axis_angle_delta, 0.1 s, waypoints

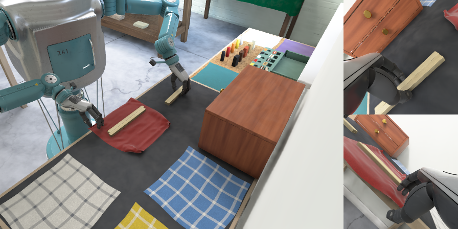R 444 -108 6, 43 11 -90, 87 24 44, 50, tips 15 14 124, 22 79 125, 4 79 125. L 535 293 15, 0 0 -100, -99 -14 0, 21, tips 15 -26 124, 21 -62 125, 4 -61 126. Base. Camera 1104 -426 687, -48 57 -67, 73 68 6

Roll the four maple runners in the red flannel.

right rotation: -0.96 0.27 0.07 0.2; gripper: 4.9; thumb: 0.0 0.0 0.0; index: 0.0 0.0 0.0; middle: 0.0 0.0 0.0
left position: 0.0 0.0 0.0; rotation: 0.02 -0.99 -0.11 0.7; gripper: 0.4; thumb: 0.1 -1.9 -0.5; index: -0.1 1.1 -0.4; middle: 0.0 0.7 -0.3
base: 0.0 0.0 0.0
